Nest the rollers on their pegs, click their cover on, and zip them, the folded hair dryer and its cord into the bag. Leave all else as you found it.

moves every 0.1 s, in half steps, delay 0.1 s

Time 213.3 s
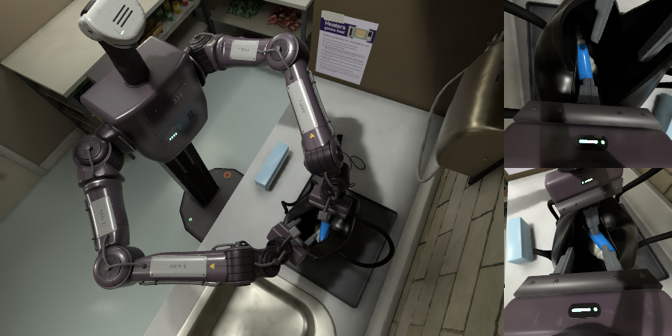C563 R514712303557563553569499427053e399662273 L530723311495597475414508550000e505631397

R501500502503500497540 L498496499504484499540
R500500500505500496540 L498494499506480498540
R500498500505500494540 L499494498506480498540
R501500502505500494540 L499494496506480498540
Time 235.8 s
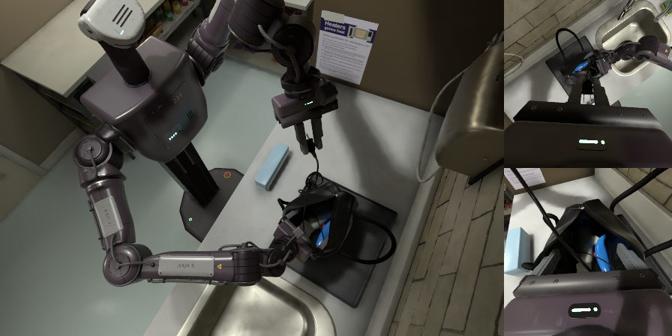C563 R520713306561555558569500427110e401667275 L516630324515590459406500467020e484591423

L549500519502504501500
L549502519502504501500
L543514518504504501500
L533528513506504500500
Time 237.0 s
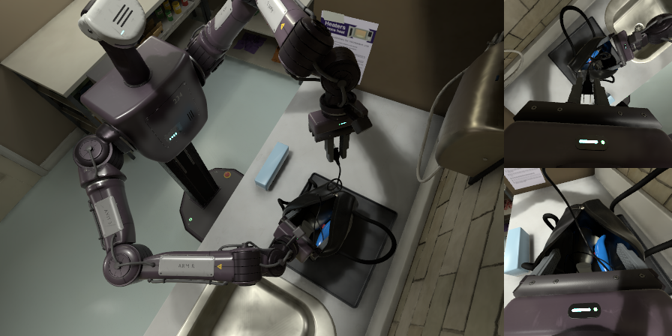C563 R520713306561555558569500427110e401667275 L531651328507595470403500476020e491597419

hold
L497498503
hold
hold
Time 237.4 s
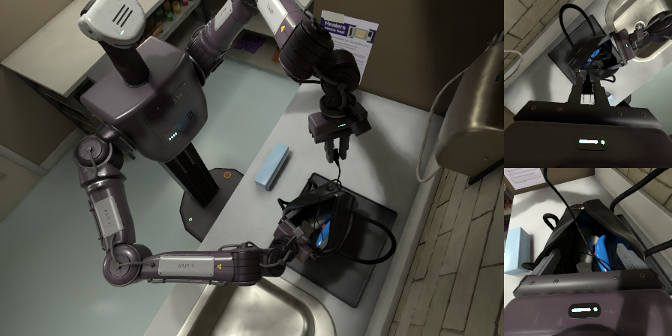C563 R520713306561555558569500427110e401667275 L531651328507595470403500477020e491597418

hold
L504508484500510500500
L507520469500522500500
L505534467500528500500
L502544479502526499500
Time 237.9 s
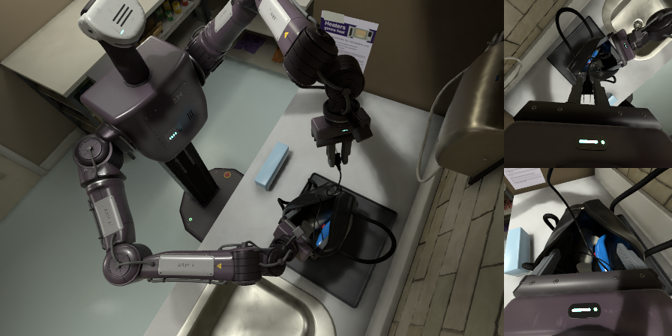C563 R520713307561555558569500427110e401667275 L532653325505595470401500485020e491598414

L498550492504524499500
L494552502504522499500
L495554504504522499500
L495556504504522501500
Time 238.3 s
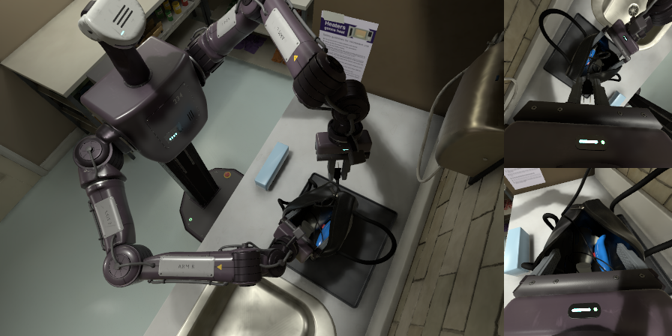C563 R520713306561555558569500427110e401667275 L532666322499596472400501506020e494603410

L494556502504522501500
L496548499504520499500e515526479
L496528501502512499500
L497508503
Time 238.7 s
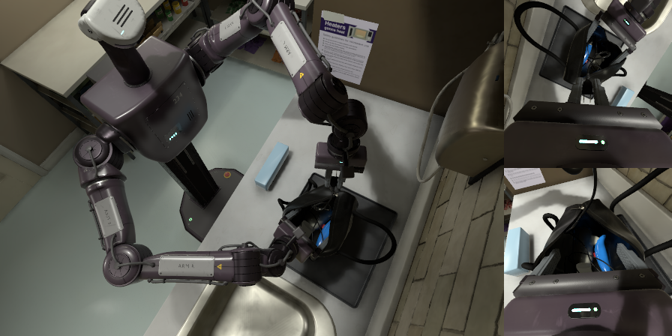C563 R520713306561555558569500427110e401667275 L531676321495597476402500520020e496606408

hold
hold
hold
hold
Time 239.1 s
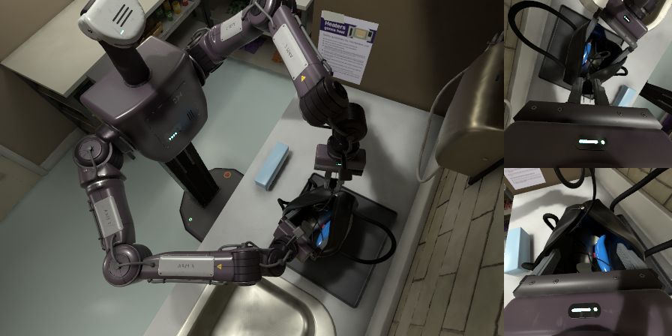C563 R520713306561555558569500427110e401667275 L531677321495597476402500522020e497607408

L499500502
L495512497502506499500
L490534488506514498500
L488550481508520498500
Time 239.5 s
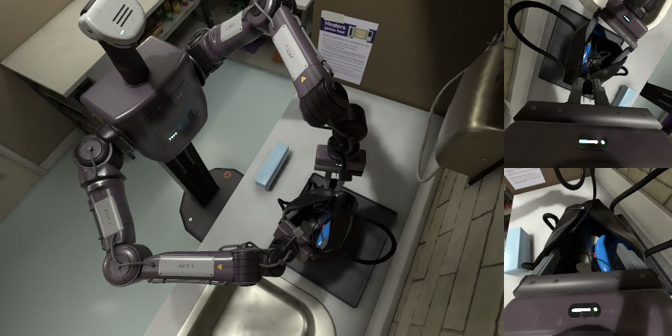C563 R520713306561555558569500427110e401667275 L531678321494597477403500524020e497607407

L487558477507522496500e499540446
L487558479505520496500
L490556486504514499500
L491554492502508499500
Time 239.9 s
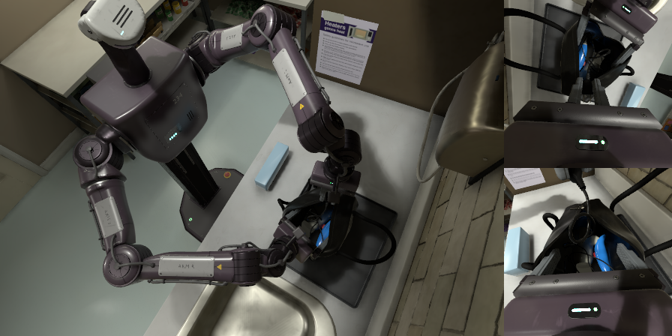C563 R520714306561555558569500427110e401667275 L529691316493598483408500538020e496613398

L493554498
L493554498
L496554499
L496552499e515542487
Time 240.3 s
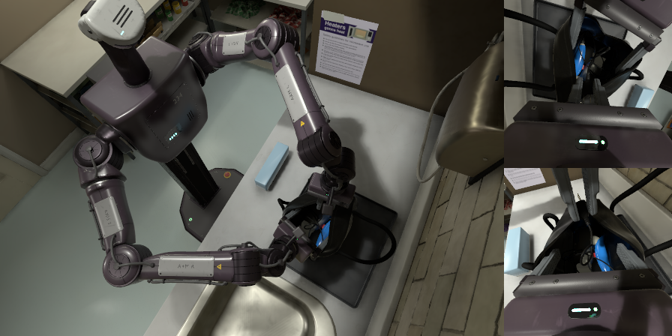C563 R520713306561555558569500427110e401667275 L527703314493599484409500542020e498619395

L498548501e514540490
L501546502e509536489
L501544504
L501542504
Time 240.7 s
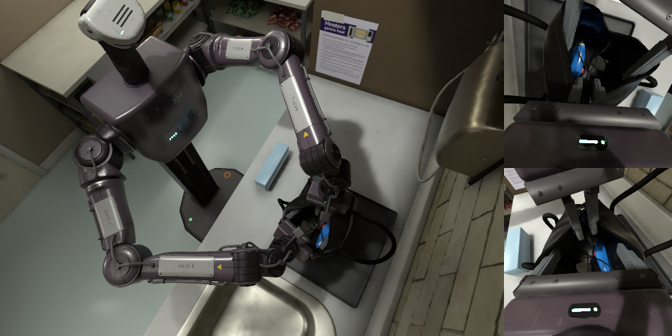C563 R520713306561555558569500427110e401667275 L527716313493599484409500541020e502628393

L504540505
L506536507
L506534507
L504524507
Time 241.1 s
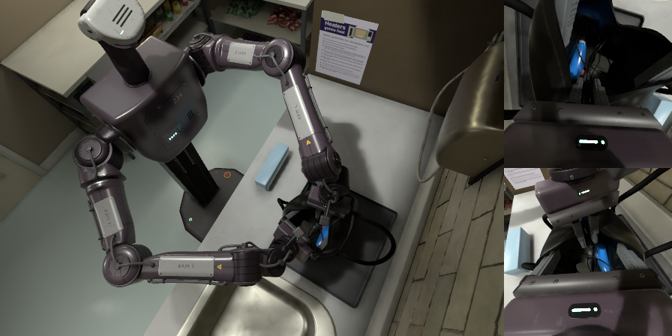C563 R520713306561555558569500427110e401667275 L529724313493598484409500542020e503632392

hold
L499500504
hold
hold
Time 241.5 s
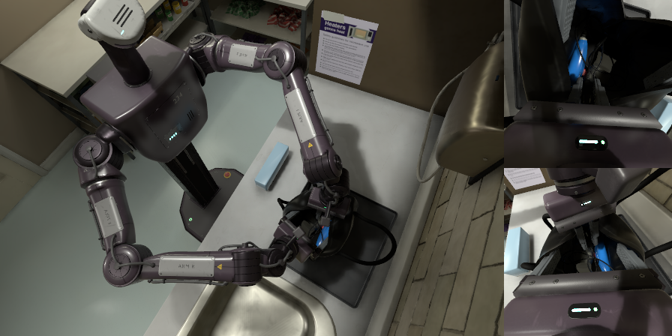C563 R520713306561555558569500427110e401667275 L529727314493598484409500541020e503633392

L499498502
L499498502500500500517
hold
hold
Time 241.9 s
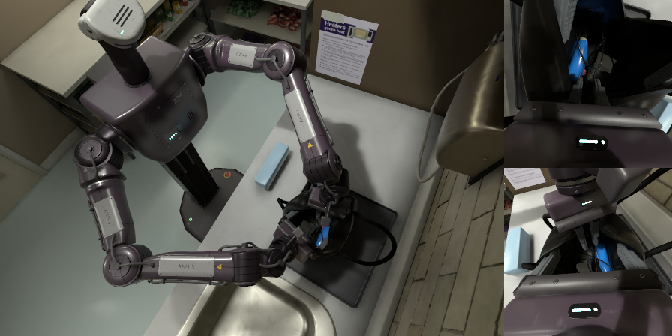C563 R520713306561555558569500427110e401667275 L529727314493599484409500541020e503633392

hold
L497494505
L497474505
L497452503
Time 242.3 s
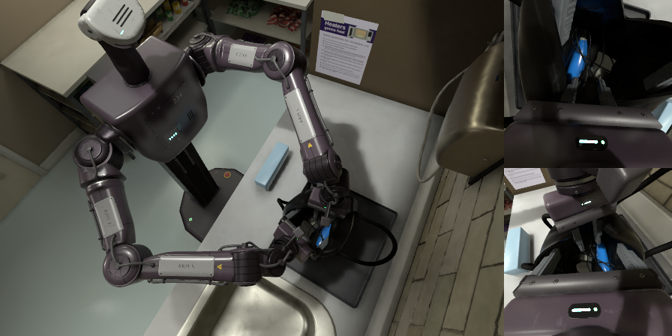C563 R520713306561555558569500428110e401667275 L529726314493599484409500542037e503632393

L495440504
L493436506
L497430509498502501500
L498424513496504501537
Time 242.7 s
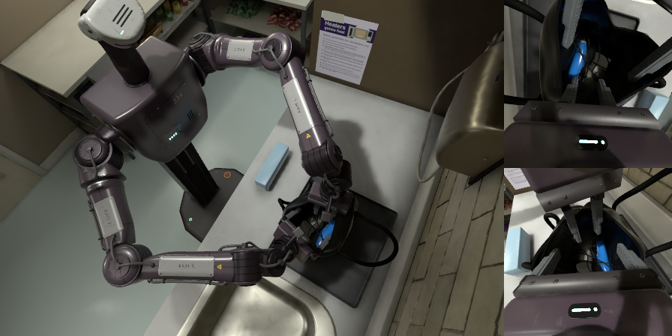C563 R520713306561555558569500427110e401667275 L529714314493598484409500541037e502626394

L494416529497504503500e500468529
L485420546495506504500e509466550
L470448567493506504500e520470580
L454482585493504504500
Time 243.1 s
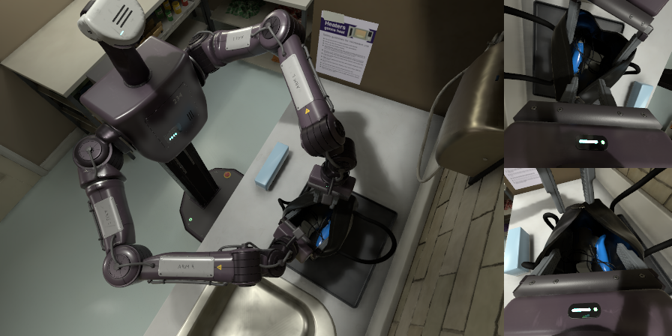C563 R520713306561555558569500427110e401667275 L527697319491598481410500545037e502617404

L445506589495504504500
L439520583495504504500
L432536572
L430548560499502502500
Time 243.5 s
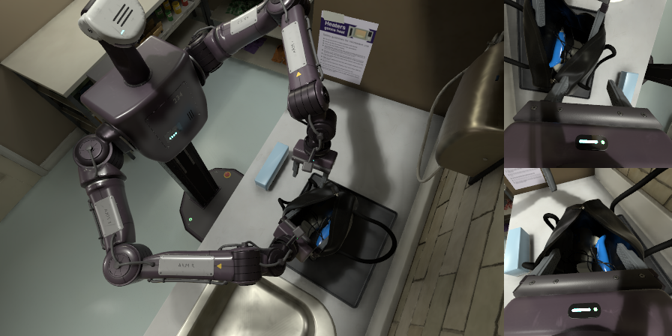C563 R520713307561555558569500427110e401667275 L514698339488596476412501547074e509618432

L428558546501504502500
L429566536
L428572530
L428572526500502500500e510524491
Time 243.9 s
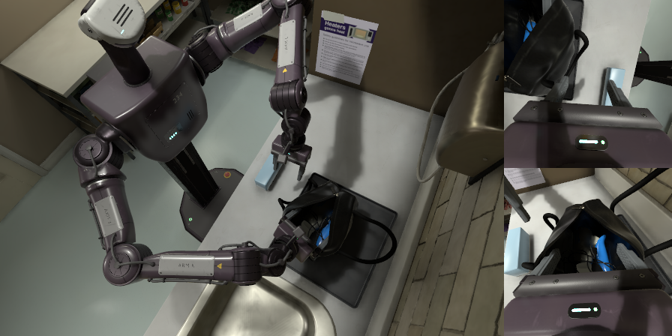C563 R520713306561555558569500427110e401667275 L501710348487596476413500549074e511622437

L428572526500504500500
L430572525
L436566523502502499500
L446556520
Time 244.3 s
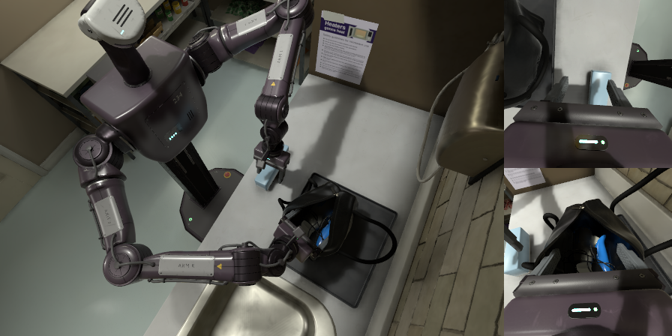C563 R520713306561555558569500427110e401667275 L486726353487596477414500551074e513628435

L466532512
L487510506
hold
hold
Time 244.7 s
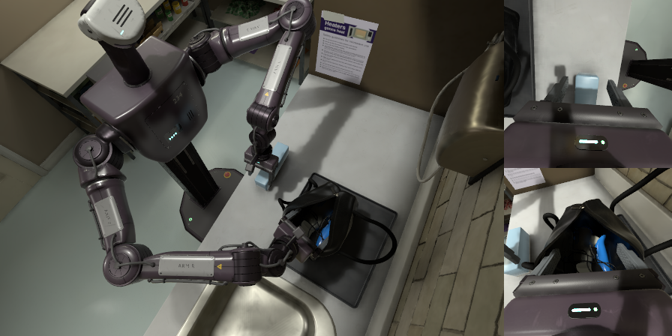C563 R520713306561555558569500427110e401667275 L478734356487597478414500551074e515632431

L501514502
L501530502
L501536502
L501536502
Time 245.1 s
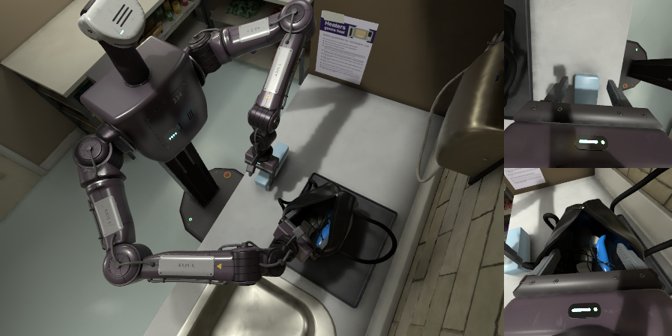C563 R520713306561555558569500427110e401667275 L478738356487597478414500551074e515635430

L501534502
L499530502
L498518501
hold
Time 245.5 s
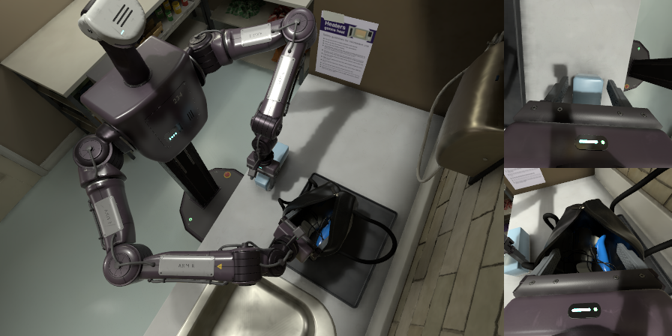C563 R520713306561555558569500427110e401667275 L479746356487597478414500551074e516639428

hold
L499498502500500500466
hold
hold
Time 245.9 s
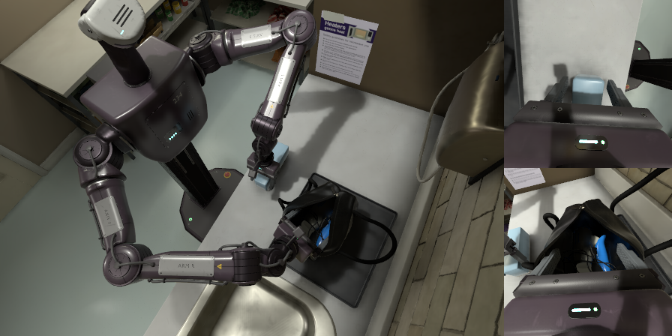C563 R520713306561555558569500427110e401667275 L479746356487597478414500551074e516639428

hold
hold
hold
L497494503
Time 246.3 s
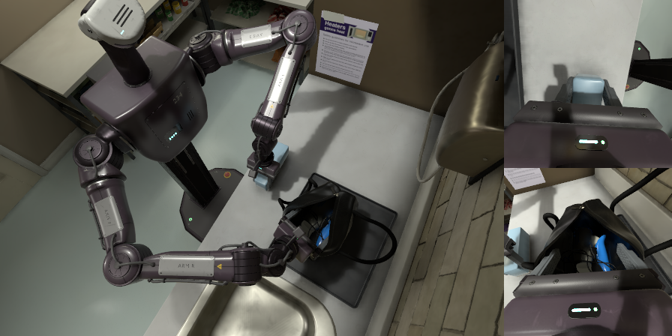C563 R520713306561555558569500427110e401667275 L479746356487597478414500551050e516639428

L493466504
L493432504
L494410500
L494404493498500501500
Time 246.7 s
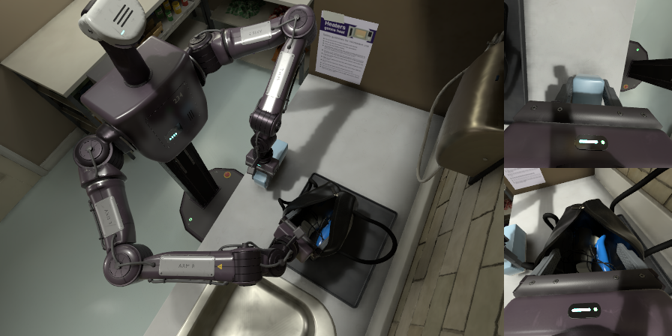C563 R520713306561555558569500427110e401667275 L478736356487596477414500551050e515633433

L501406477491500505500
L510412457483502511500
L519416444477502515500
L523416437477502515500
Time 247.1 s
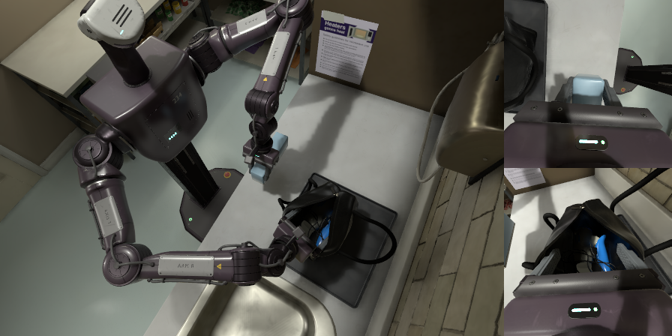C563 R520713306561555558569500427110e401667275 L478718351482594470414500551050e513629439

L524414432477502513500e496490507
L522412433475502514500
L522412435475502514500
L527414436475502516500
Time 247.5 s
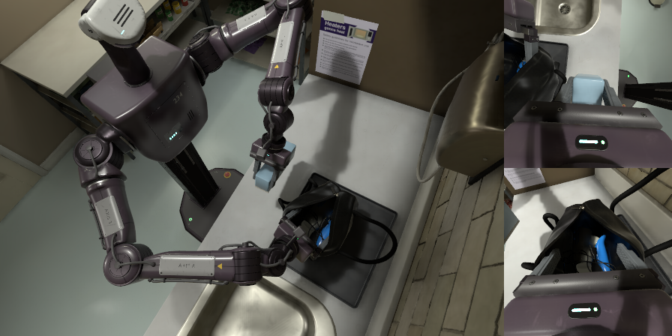C563 R520713306561555558569500427110e401667275 L484700337472584454415500553050e513628443

L532418438474502516500
L537422443472502517500
L540426451470502517500
L542430458470502519500
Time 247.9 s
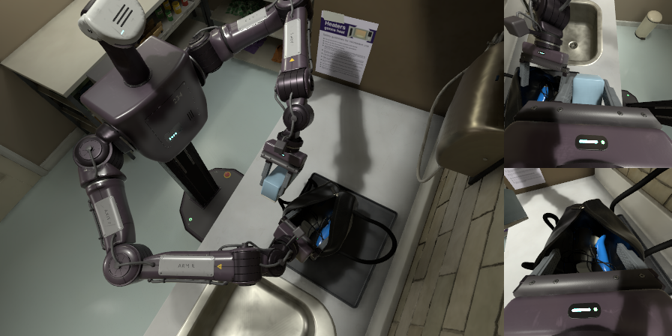C563 R520713306561555558569500427110e401667275 L491682323461569439416500554050e514630443

L545436463468500520500
L549438467468500520500
L551440468468500520500
L551442468468500520500
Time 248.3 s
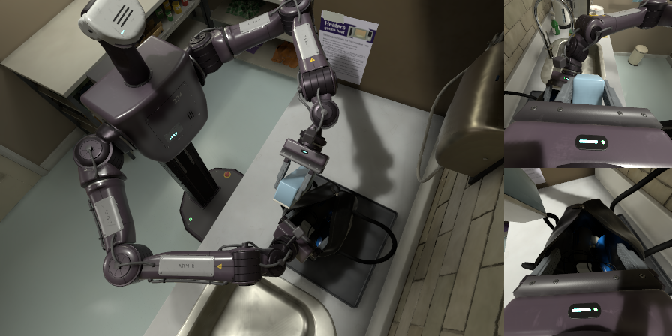C563 R520713306561555558569500427110e401667275 L502668314451546426416500555050e515637443

L548446471468500520500
L543452475468500520500
L537472478469500522500
L531494485469500522500
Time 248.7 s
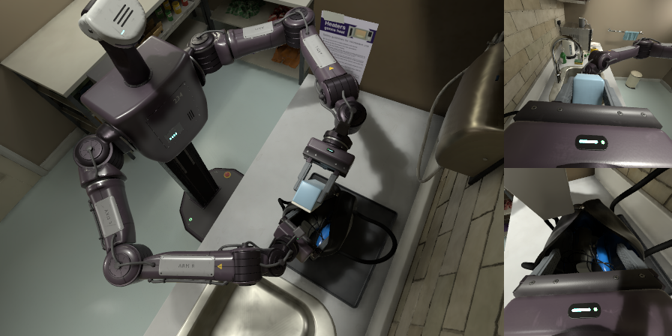C563 R520713306561555558569500427110e401667275 L514656306445516418417500555050e517649438

L522520491470500519500
L514540498475500516500
L506556500486500508500
L499566502
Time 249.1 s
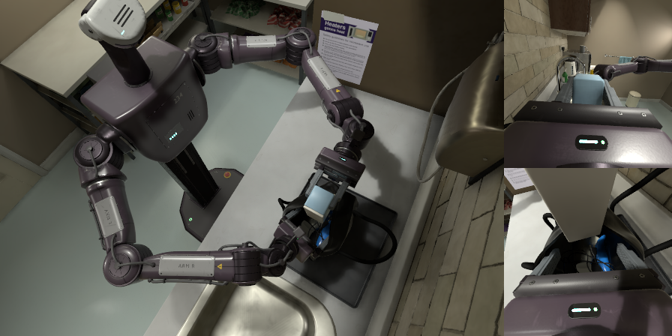C563 R520713306561555558569500427110e401667275 L519660305445494417417500555050e517660436

L496566501
L496562501504500499500
L498560501506500498500
L498558501507500496500
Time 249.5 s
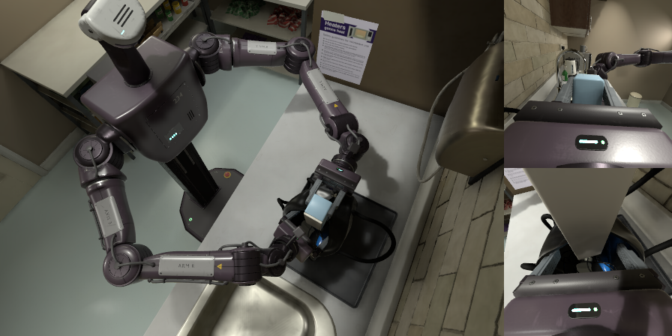C563 R520713306561555558569500427110e401667275 L520677305445493417417500555050e516667434

L498550501512500490500
L502540499519502486500
L502530499524504482500
L498524501527504479500
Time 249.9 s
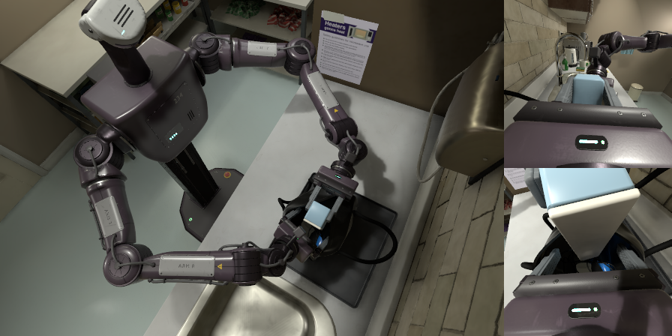C563 R520713306561555558569500427110e401667275 L520687304444504417417500556050e517665432

L496520499529506479500
L491520497529508479500
L488520495529508477500
L488524495529508477500
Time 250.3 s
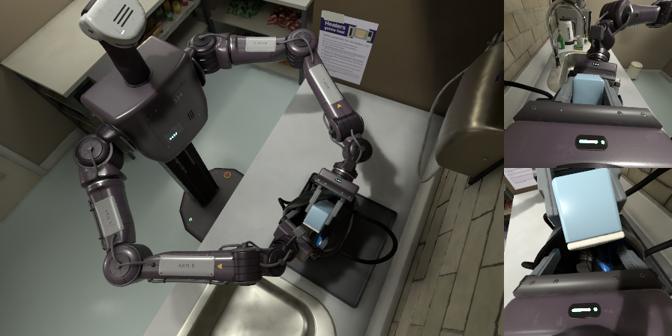C563 R520713306561555558569500427110e401667275 L520692304443529423420500560050e517653427

L489528497530508476500
L489530499529508477500
L490532501528508475500
L492536502528506475500
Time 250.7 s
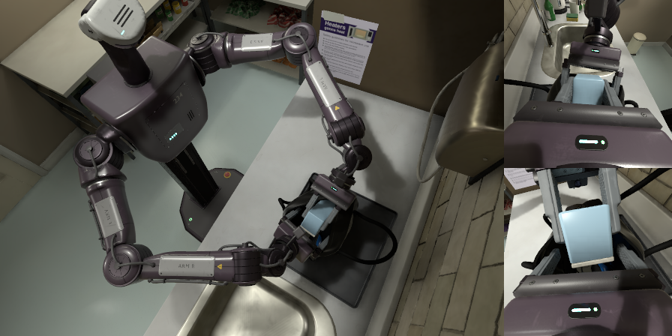C563 R520713306561555558569500427110e401667275 L518699302446554436424500565050e515641418

L495540504528506475500
L497544505527506473500
L500546506526506474500
L500546506526506474500
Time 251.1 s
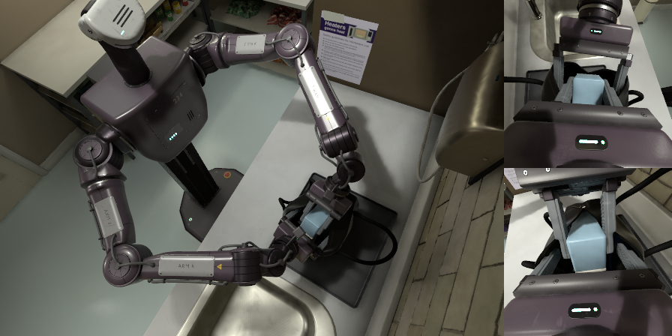C563 R520713306561555558569500427110e401667275 L517708303455576452427500569050e510633407

L500542506522504477500
L500536506519504480500
L502532508518504482500e475512451
L500528508514504485500e479518458
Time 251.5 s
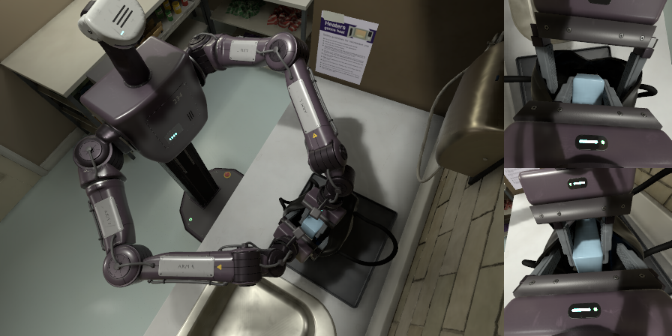C563 R520713306561555558569500427110e401667275 L517718303470590470430500572050e503631394

L500518506510502491500
hold
hold
hold
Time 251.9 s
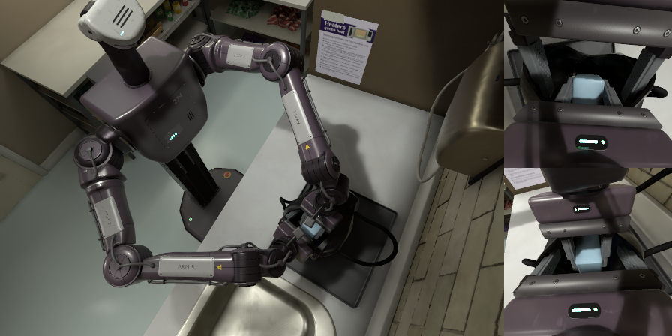C563 R520713306561555558569500428110e401667275 L517722303474594476431500573050e501631391

hold
hold
R499500502503500495500 L499506504503500495500
R498500501506500492500 L497516505506500492500
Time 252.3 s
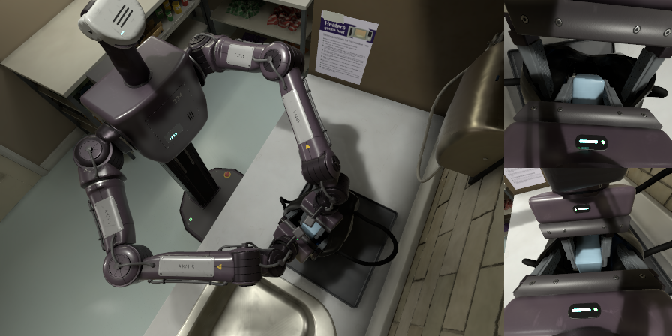C563 R520713306561554558569500428110e401667275 L517722304475594476431500573050e501631390

R496500501508502491500 L497520503508500491500e485520471
R496500501508502491500 L497520503508500491510e485522471
Le490518480
hold
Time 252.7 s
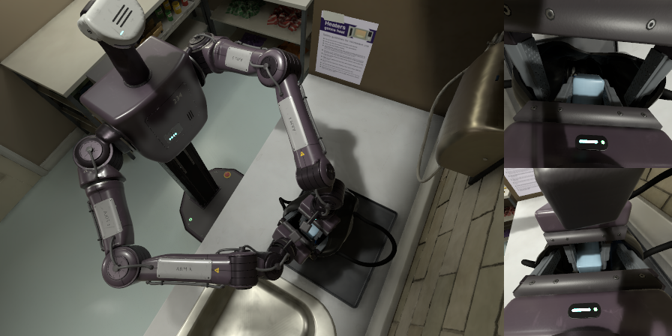C563 R520714306564547560569500427110e398670274 L517726304481597482432500573050e498633386

hold
L499500504
hold
hold
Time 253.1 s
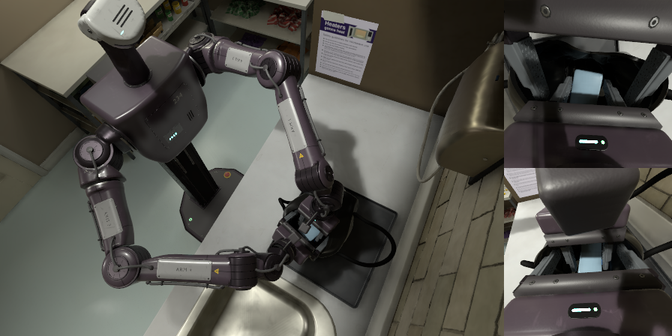C563 R520714306564547560569500427110e398670274 L517726304481596481431501573060e499633386

hold
hold
L499498504
hold
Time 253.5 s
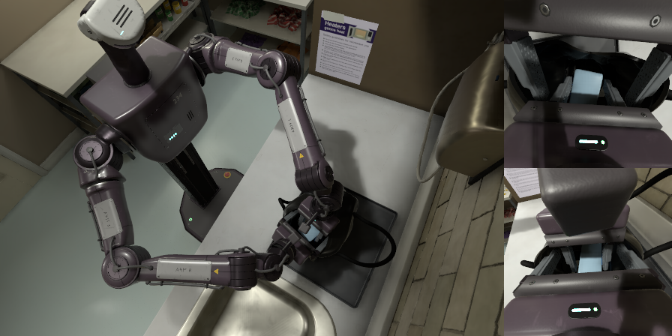C563 R520714306564547560569500427110e398670274 L517726304481596481431501573060e499634387

hold
hold
hold
hold
hold
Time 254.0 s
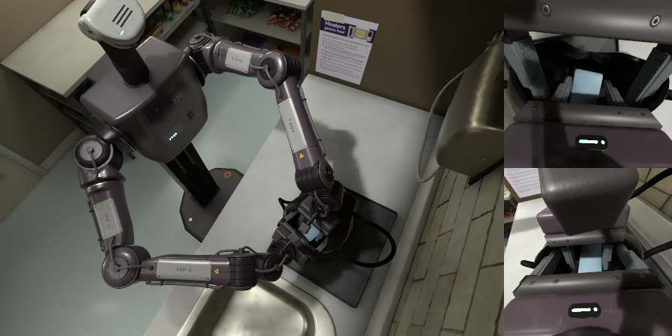C563 R520714306564547560569500427110e398670274 L517726304481596481431501573060e499634387

hold
hold
hold
hold
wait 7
